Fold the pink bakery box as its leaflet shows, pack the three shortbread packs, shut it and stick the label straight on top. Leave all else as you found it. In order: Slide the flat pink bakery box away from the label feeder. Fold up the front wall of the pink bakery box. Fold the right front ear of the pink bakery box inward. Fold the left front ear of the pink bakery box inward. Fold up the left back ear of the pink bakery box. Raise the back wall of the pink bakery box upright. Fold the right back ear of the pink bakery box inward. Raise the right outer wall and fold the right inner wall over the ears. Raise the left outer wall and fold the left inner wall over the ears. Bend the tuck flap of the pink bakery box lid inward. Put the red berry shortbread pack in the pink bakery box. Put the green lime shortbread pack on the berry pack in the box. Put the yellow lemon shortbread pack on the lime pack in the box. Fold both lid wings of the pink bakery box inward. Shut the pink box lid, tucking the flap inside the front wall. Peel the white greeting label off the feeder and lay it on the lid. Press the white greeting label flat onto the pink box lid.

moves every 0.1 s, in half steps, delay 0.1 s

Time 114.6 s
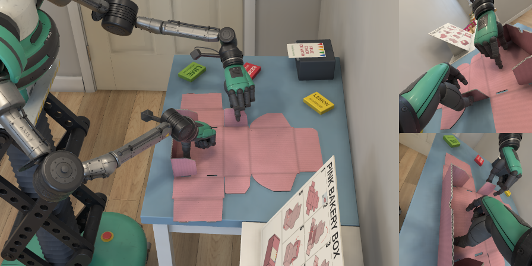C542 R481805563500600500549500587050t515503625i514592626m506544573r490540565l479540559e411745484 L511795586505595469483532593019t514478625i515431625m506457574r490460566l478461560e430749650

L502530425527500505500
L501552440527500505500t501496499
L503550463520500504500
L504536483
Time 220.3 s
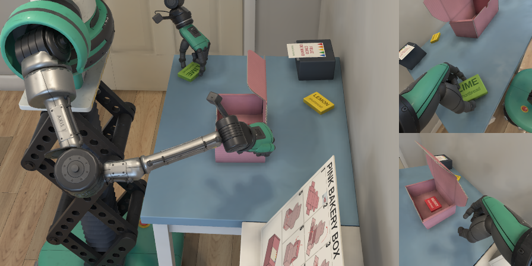C542 R515771530479590538587500549012t515528624i515566625m507543574r490540566l479539560e424738480 L478805659487598483421500562034t515487624i515420626m507456574r490460566l479461560e393732711

Lt501498500i501504500l500499499
Lt501493499i501508499m500500497r500500498l501499498
Lt500489499i501511499r500500497l501500497
Lm500500497r500500497l501500497
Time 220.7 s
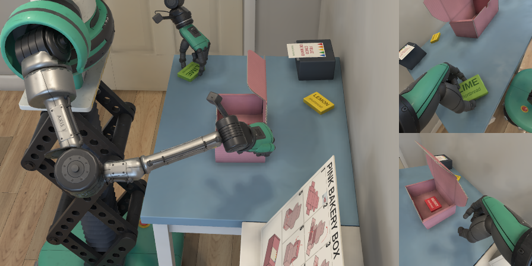C542 R515771530479590538587500549012t515528624i515566625m507543574r490540566l479539560e424738480 L478805659486598483421500562033t515487624i515421626m507456572r490460565l479461558e393732711

L505476491t500488498i501513498m500500497r500500497
L514434475m500500497r500500497l501500498
L524408447500496500500m500500497r500500497l500500498
L535412422500488500500m500500497r500500497l500500498
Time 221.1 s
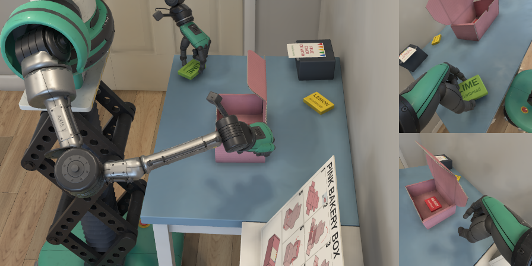C542 R515771531479590538587500549012t515528624i515566625m507543574r490540566l479539560e424738480 L480797655487598483421500562033t515487624i515422625m507456568r490460561l479461555e395731712

L543430405500480500500
L545446399500476500500m500500497r500499497l500499498
L545458396500474500500e577568466
L548468389499470502500e577610426
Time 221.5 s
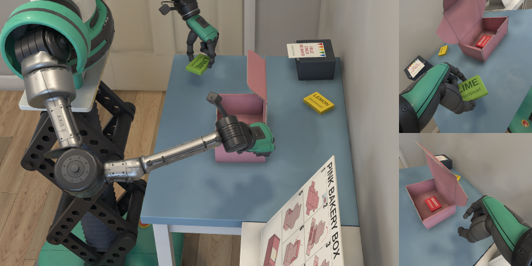C542 R515771530479590538587500549012t515528624i515566625m507543574r490540566l479539560e424738480 L489784637489598482414499551033t515487624i515422625m507456565r490460558l479460553e410737711

L555476375497466500500m500499498r500499499l500499499e584626393
L561488368500464500500e593614371
L565496366501462498500
L567502367501460498500t501487499r499498499l500499499
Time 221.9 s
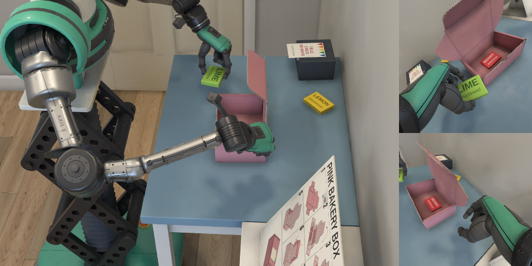C542 R515771531479590538587500550012t515528624i515566625m507543574r490540566l479539560e424738480 L500780613492598480404499529033t515487624i515422625m507455563r490459557l478459552e428759687

L563506372501462498500
L550516387498472499500
L533532407498482499500
L516570435
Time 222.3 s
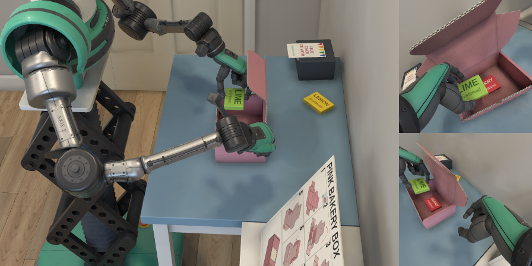C542 R515771530479590538587500549012t515528624i515566625m507543574r490540566l479539560e424738480 L512782588498598479400499507033t515487624i515422625m507455563r490457556l478458551e440766662

L507600458501496498500
L502594483
L500562497
L499530504
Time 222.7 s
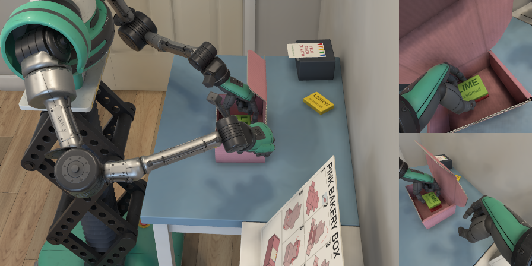C542 R515771530479590538587500549012t515528624i515566625m507543574r490540566l479539560e424738480 L514798580499598479400500504033t515487624i515422625m507455563r490457556l478458551e437767657

hold
hold
hold
hold
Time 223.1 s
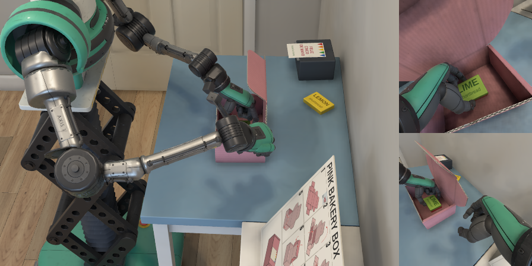C542 R515771530479590538587500549012t515528624i515566625m507543574r490540566l479539560e424738480 L514800580499598479400500504033t515487624i515422625m507455563r490457556l478458551e437768658

hold
hold
L499502502
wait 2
Lt500491499i501509499
Lt500497500i500503500
Lt500501500i500499500
Lt500501500i500499500
L500500500t500502500i500498500
Lt500502500i500498500
L500498500t500505500i500494500m500501502r500501501l500501501
Lt500510500i500489500m500501506r501503503
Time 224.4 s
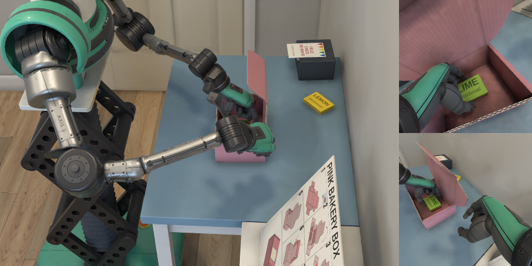C542 R515771530479590538587500549012t515528624i515566625m507543574r490540566l479539560e424738480 L514800581499598479400500504038t515490624i515418625m507455563r490457556l478458551e437768658

Lt500510500i500489500m500502507r500502506l500501504
Lt500506500m500501507r500501504l501503505
Lm500500506r500500503l501502506
Lr500500502
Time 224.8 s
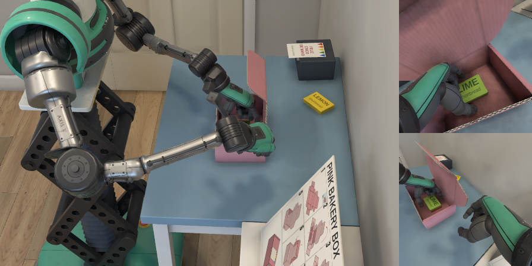C542 R515771530479590538587500549012t515528624i515566625m507543574r490540566l479539560e424738480 L514800581499598479400500504053t515500624i515407625m507457571r490460561l478461555e437768658

L500496500r500500502l500499503
L500480503r500500502l501500502
L499456504r500500502e512494508
L497416513r500500502e522490511
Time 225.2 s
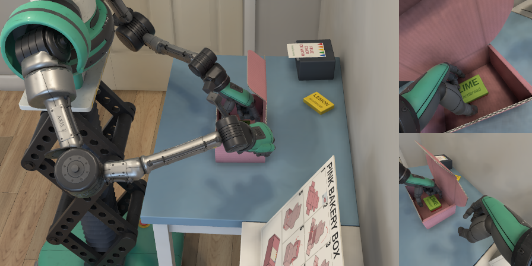C542 R515771530479590538587500549012t515528624i515566625m507543574r490540566l479539560e424738480 L514798581499598479400500504053t515500624i515407625m507457574r490460564l479461559e438767658

L496390526r500500502
L493412554502496501500
L491454584503492503500
L487486619506486502500
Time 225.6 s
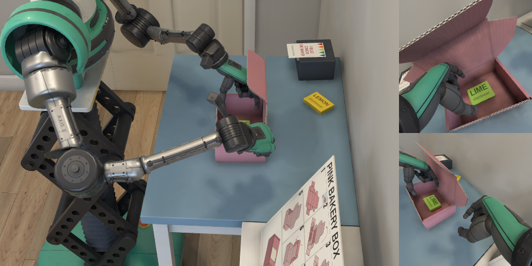C542 R515771530479590538587500549012t515528624i515566625m507543574r490540566l479539560e424738480 L513781588499598479400499502053t515500624i515407625m507457574r490460566l479461560e439766664

L489492641507482501500
L497496645507480501500
L507502638507482501500
L536512629507482501500e478472565
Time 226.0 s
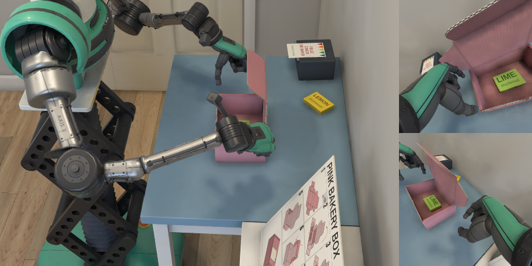C542 R515771531479590538587500549012t515528624i515566625m507543574r490540566l479539560e424738480 L511779615501599483401499490053t515500624i515407625m507457574r490460566l479461560e430763681

L564518621507484501500
L588522603506484502500
L601520576506484502500
L607508529507486501500
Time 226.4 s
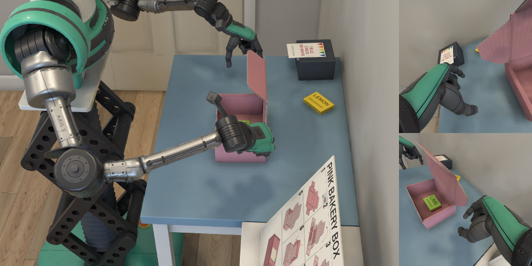C542 R515771530479590538587500549012t515528624i515566625m507543574r490540566l479539560e424738480 L524783638501599487402498479053t515500624i515407625m507457574r490460566l479461560e433759686

L608496482506488500500
L609490444504490498500
L612494425504490498500
L616512415504492498500
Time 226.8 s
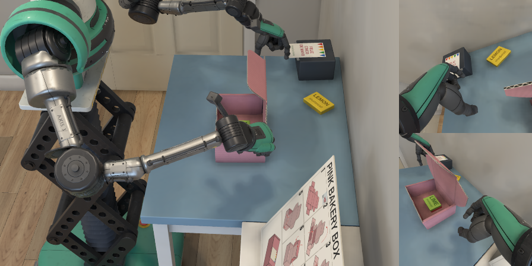C542 R515771531479590538587500549012t515528624i515566625m507543574r490540566l479539560e424738480 L546783635501600490404498471053t515500624i515407625m507457574r490460566l479461560e452756671

L613530412504494498500
L602540419503496500500
L583538431503496497500
L548524457
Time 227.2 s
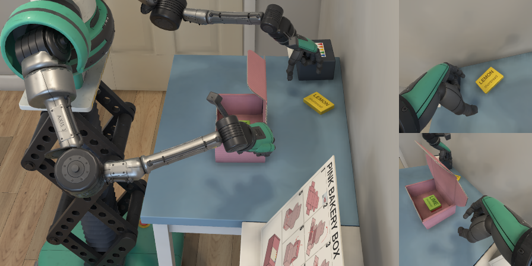C542 R515771530479590538587500549012t515528624i515566625m507543574r490540566l479539560e424738480 L568789620500600492406497467053t515500624i515407625m507457574r490460566l479461560e468746651

L517510480
L502500494
hold
hold
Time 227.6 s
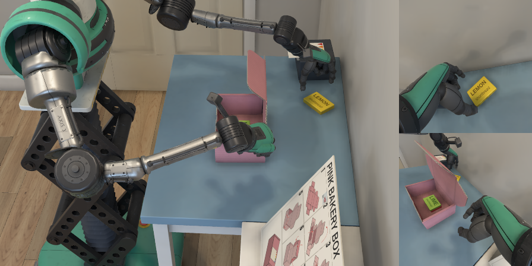C542 R515771530479590538587500549012t515528624i515566625m507543574r490540566l479539560e424738480 L572791617502600493406499466053t515500624i515407625m507457574r490460566l479461560e470744647

L504536493
L509568489
L506576490
L504554495
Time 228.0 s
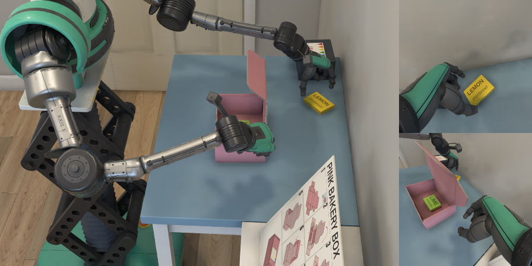C542 R515771530479590538587500549012t515528624i515566625m507543574r490540566l479539560e424738480 L574800615502600493406499466053t515500624i515407625m507457574r490460566l479461560e471742643

L498530499
hold
hold
hold
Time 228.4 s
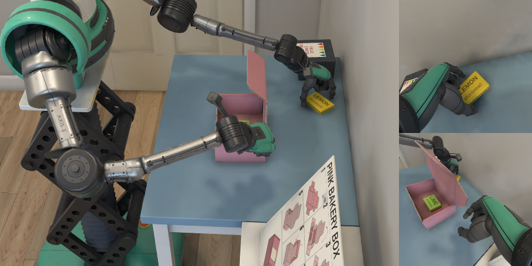C542 R515771530479590538587500549012t515528624i515566625m507543574r490540566l479539560e424738480 L574805615502600493406500466053t515500624i515406625m507457574r490460566l479461560e471742642

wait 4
L501498498
hold
hold
hold
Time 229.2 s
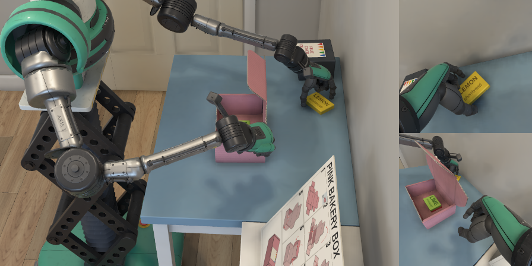C542 R515771530479590538587500549012t515528624i515566625m507543574r490540566l479539560e424738480 L574805615502600493406500466053t515500624i515406625m507457574r490460566l479461560e471742642

Lt500497500i500503500
Lt500491500i500508500
Lt500488500i500512500
Lt500488500i500512500
Lt500489500i500512500
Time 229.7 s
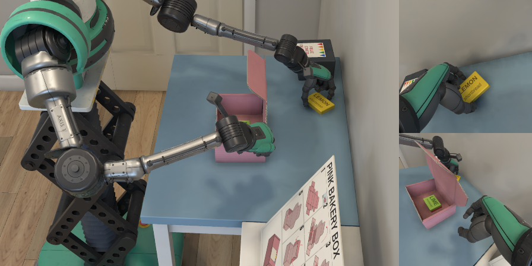C542 R515771530479590538587500549012t515528624i515566625m507543574r490540566l479539560e424738480 L574805615502600493406500466036t515489624i515418625m507457574r490460566l479461560e471742642

Lt500490500i500510500
Lt500499500i500503500
Lt501495499i501507499m500500498r500499498l500500498
L497494500t501490499i501511499m500500497r500500497
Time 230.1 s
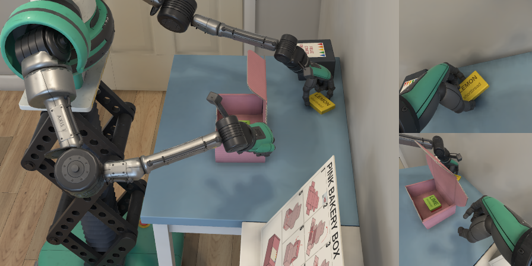C542 R515771530479590538587500549012t515528624i515566625m507543574r490540566l479539560e424738480 L574805615502600493406500466035t515488625i515420626m507457573r490460566l479461559e471742642

L486458498m500500497r500500497l501500497
L470418498t501487499i501512499m500500497r500500497e479532548
L448402524500502500500m500500497r500500497l501499497
L429410558499504502500m500500497r500500497
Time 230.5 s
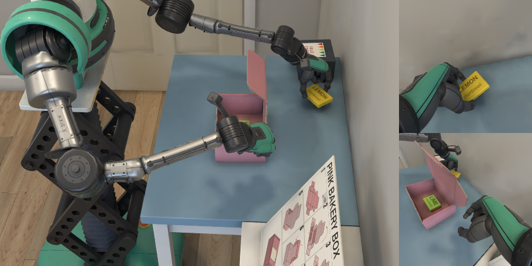C542 R515771530479590538587500550012t515528624i515566625m507543574r490540566l479539560e424738480 L568792615503600493406500466034t515487624i515421626m507456569r490460562l479461556e467747650

L411432587499506502500m500500497r500500497l500500498
L401452597499510502500m500500497r500500497l500500498
L389478595500512503500
L380498587500514503500i501513498m500500497r500499498l500499498
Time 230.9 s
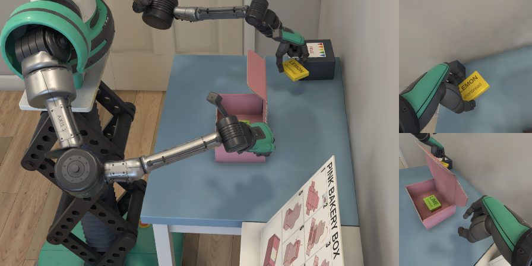C542 R515771531479590538587500550012t515528624i515566625m507543574r490540566l479539560e424738480 L549782633502600492404500472034t515487624i515421626m507456566r490460558l479460553e452756671

L377508557502516501500e398512597
L381502524502518501500e408502579
L386490473500520503500m500499499r499499499l500499499e431502546
L388480425500522503500e457508513
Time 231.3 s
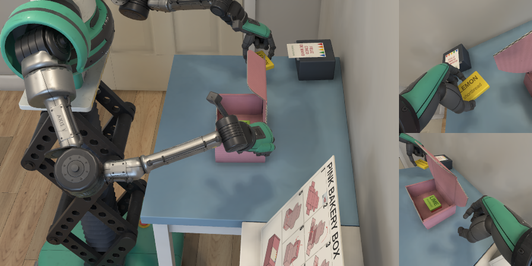C542 R515771531479590538587500549012t515528624i515566625m507543574r490540566l479539560e424738480 L525783638502600493401500483034t515487624i515421625m507456563r490459557l479459552e433758687

L408478386499524502500
L435482370499526502500r500498499l500499499
L468490359499528502500
L492498350500532503500
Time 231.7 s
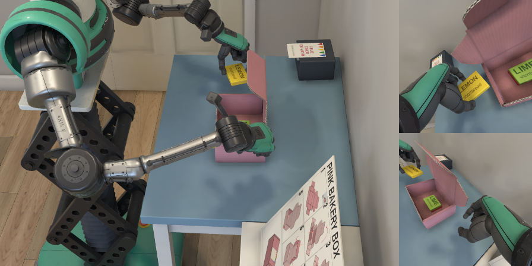C542 R515771530479590538587500550012t515528624i515566625m507543574r490540566l479539560e424738480 L511779614500600492400500500034t515487624i515421625m507455563r490457556l478458551e435762679

L507506351500530500500
L511512362500526500500
L511540393498518499500
L509576428
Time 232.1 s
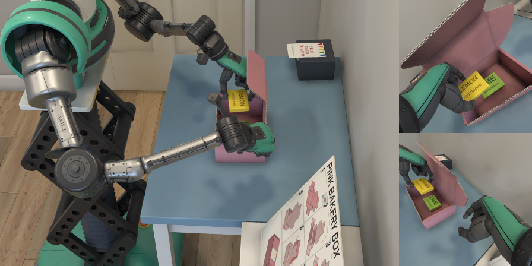C542 R515771530479590538587500549012t515528624i515566625m507543574r490540566l479539560e424738480 L513782586498600493402499518034t515487625i515421625m507455563r490457556l478458551e444764661

L506586466
L501566490e490506499
L502534501
L500514503
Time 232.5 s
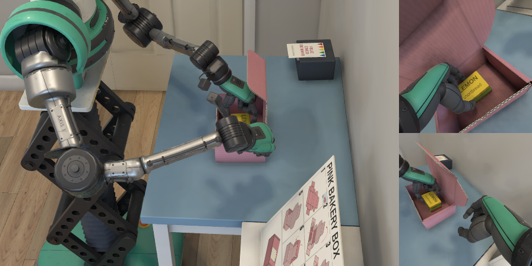C542 R515771531479590538587500549012t515528624i515566625m507543574r490540566l479539560e424738480 L514796582498600493402500519034t515487625i515421625m507455563r490457556l478458551e443765660

hold
hold
Lt500489499i502511499
Lt500495500i501505500
Lt500501500i499500500
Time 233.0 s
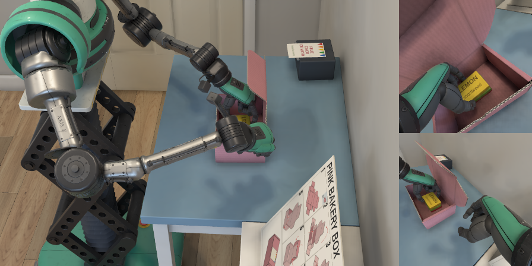C542 R515771530479590538587500549012t515528624i515566625m507543574r490540566l479539560e424738480 L514796582499600492402500519034t515487624i515421625m507455563r490457556l478458551e442765660

Li499499500
Lt500502500i499498500
Lt500502500i500498500
Lt500504500i500496500
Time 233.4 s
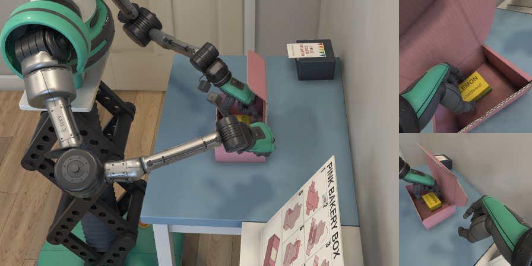C542 R515771530479590538587500549012t515528624i515566625m507543574r490540566l479539560e424738480 L514796582499600492402500519037t515490625i514419626m507455563r490457556l478458551e442765660

Li501495500m500501505r500502504l500502504
Lm500500506r500501503l500501503
Lm500500507r500502507l501502506
L500498500m500500506r500501504l500500503
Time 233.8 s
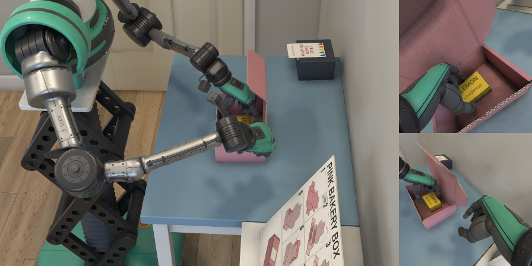C542 R515771530479590538587500549012t515528624i515566625m507543574r490540566l479539560e424738480 L514796582499600492402500519043t515493625i515414626m507456568r490458559l478459554e442765660

L500492500m500501505r500500504l500500503
L499480502t500499500r500500502l500500502
L497444503r500500502
L496404505r500500502
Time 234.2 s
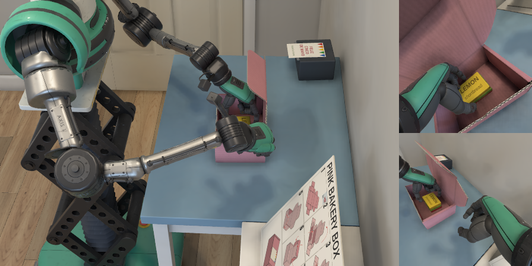C542 R515771530479590538587500549012t515528624i515566625m507543574r490540566l479539560e424738480 L514793582499600492402500519043t515493625i515414626m507457574r490459564l478460558e443765660

L496410505r500500502l501500501
L497452503r500501501
Lr500501501
Ll500501501
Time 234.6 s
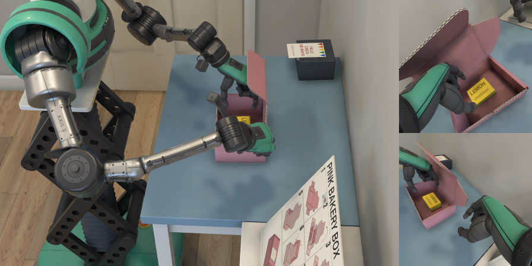C542 R515771530479590538587500549012t515528624i515566625m507543574r490540566l479539560e424738480 L513780583499600492402500519042t515493625i515414626m507457574r490460566l479460559e446763659

hold
R500496497504506501500 L498498511499502502500t500497500i500503500
R502486486516522506500 L496496547495508503500t500492500i500509500
R505476476529538509500 L495494588490516505500t500489500i500511500
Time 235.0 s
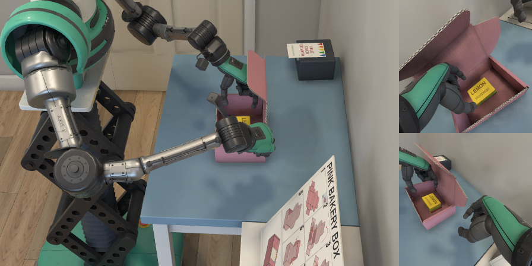C542 R516770529480588543590499544012t515528624i515566625m507543574r490540566l479539560e423738479 L513780586497600491402499521038t515490625i515417626m507457574r490460566l478461560e445763662

R508468470538552511500 L493492621486520507500t500490500i500511500
R508468475540558508500 L493490631483522507500t500491500i500512500
R512470489537562506500 L495488628479518509500t500491500i500506500
R519478509533564502500 L504482617475510510500t500496500i500506500
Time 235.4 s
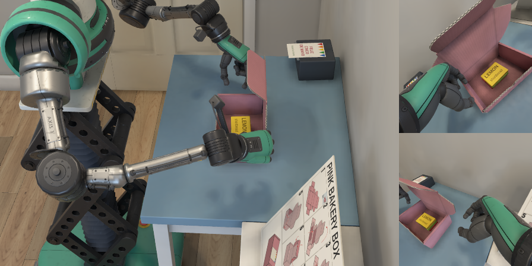C542 R518764526497572569600499507012t515528624i515566625m507543574r490540566l479539560e413737476 L511778610491598481406498535019t515478625i515431626m507457574r490460566l478461560e435759684

R527484536527562499500 L521470605464498511500t500497499i500506499r500500499l500500499
R531488556521556497500 L535460594454488513500t500499500i500502500r500499500l501500500
R523490546513536498500 L553448585442478516500t500497499i500503499
R510492522507518498500 L564442573436468516500t501493499i501506499m500500499r500500499l500500499
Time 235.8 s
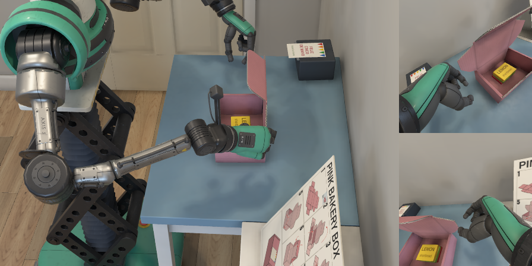C542 R524760534524561575596499470012t515528624i515566625m507543574r490540566l479539560e409739477 L517770629486587452404500530014t515474624i515435625m507457574r490459566l479461559e428755694

R503498503 L560450541441458513500t501500500i499500500m500500501r500501500l500500501
L547466501455450509500t500500501i499497501l500500501
L534480458469444505500r500500501l500500501
L522486437480442501500i500498500
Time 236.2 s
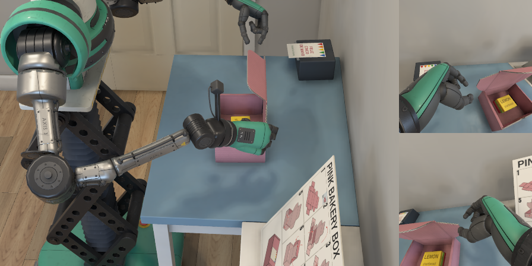C542 R525760534526560575595500468012t515528624i515566625m507543574r490540566l479539560e409740477 L528761631502565424400499497012t515473625i515434626m507457575r490460566l479461560e425760687

L512490449489460498500
hold
hold
hold
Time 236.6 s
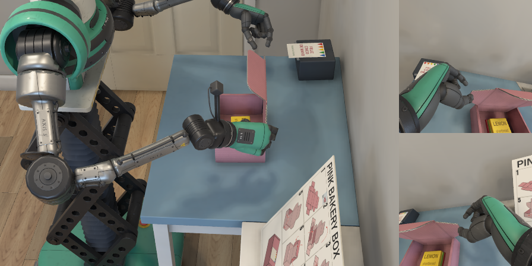C542 R525760534526560575595500468012t515528624i515566625m507543574r490540566l479539560e409740477 L530760624516561422402500479012t515473625i515434625m507457575r490460567l479461560e423764681

hold
hold
hold
R497498497
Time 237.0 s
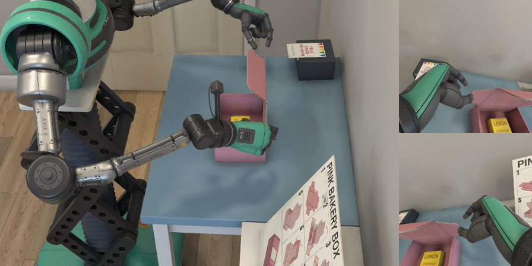C542 R525760534526561575595500468012t515528624i515566625m507543574r490540566l479539560e409740477 L530760624516561422402500480012t515473625i515434625m507457575r490460567l479461560e423764681

R497498497
hold
hold
R507516519500502500500 L504516480
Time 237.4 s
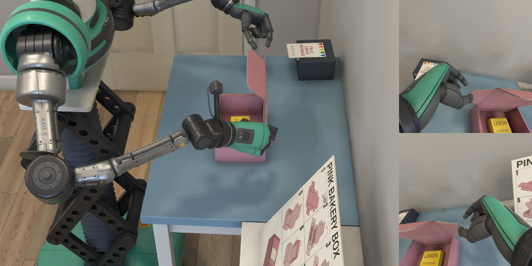C542 R524760534526561575595500468012t515528624i515566625m507543574r490540566l479539560e409739477 L530760624516561422402500480012t515473625i515434625m507457575r490460567l479461560e423764681

R514532539500504500500 L510534458
R516542548500506500500 L513542448
R516536543 L512536455
R511524528 L506524471
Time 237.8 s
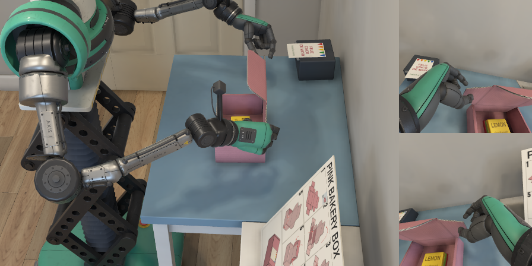C542 R527767542528561575594500465012t515528624i515566625m507543574r490540566l479539560e412748483 L533767616516561422402500480012t515473625i515434625m507457575r490460567l479461560e424766676

R504508511499502502500
hold
hold
hold
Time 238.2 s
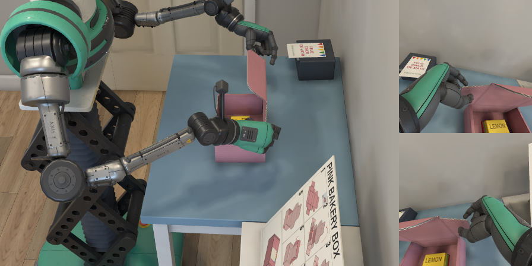C542 R528768543528561574593500464012t515528624i515566625m507543574r490540566l479539560e412749485 L533768614516561422402500480012t515473625i515434625m507457575r490460567l479461560e425767675

R500500500
Rt500503500i500499500 Lt500496500i500502500
Rt500505500i500496500 Lt500493500i500505500
hold
Rt500504500i500496500 Lt500494500i501505500
Rt500504500i500496500 Lt500494499i501505500
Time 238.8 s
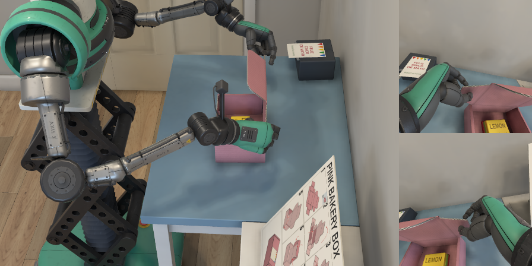C542 R528768544528561574593500464006t515532624i515563625m507543574r490540566l479539560e412749485 L533768614516561422402500480004t515466625i515438625m507457575r490460567l479461560e424767675

Ri500496500 Lt500494499i501505500
Rt500504500i501496500 Lt499495500i500505500
Rt500504500i501496500 Lt500501500i500505500
Rt500504500i501496500 Li500505500
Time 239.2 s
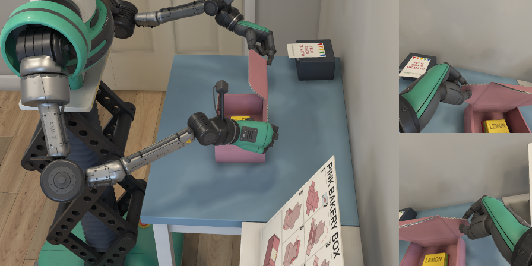C542 R528768543528561574593500464000t515536624i516559625m507543574r490540566l479539560e412749485 L533768614516561422402500480000t515461625i516444626m507457575r490460567l479461560e424767675

Rt500504500i500496500 Lt500495499i500504499
Rt500504500i500496500 Lt501486496i502510496m500500498r500500498l500500498
Rt500499500i500495500 Lt502479493i503516492m500500497r500500497l501500497
Rt500506498i501494498r500500499l500501499 Lt502479492i503519491m500500497r500500497
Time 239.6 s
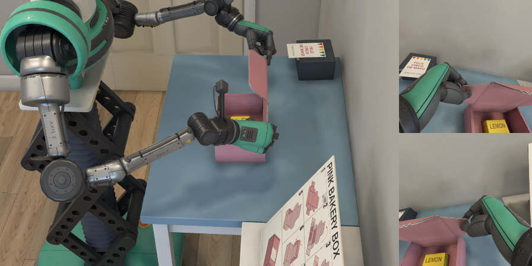C542 R528768543528561574593500464000t515540625i516555626m507543574r490540566l479539560e412749485 L533768614516561422402500480000t515460624i516447625m507457574r490460565l478461559e424767675

Rt501514495i502487494m500500497r500500497l501500497 Li504519491m500500497r500500497l501499497
R497500503500504500500t502521491i503483491l501500497 L497500500500496500500m500500497r500500497
R488502508500524500500m500500497r500500497l501500497 L485500495502474501500m500500497r500500497l500500498
R475502513501546498500t502519492i503482492m500500497r500500497l501500497 L470502492502448501500t503481492m500500497r500500497l500500498
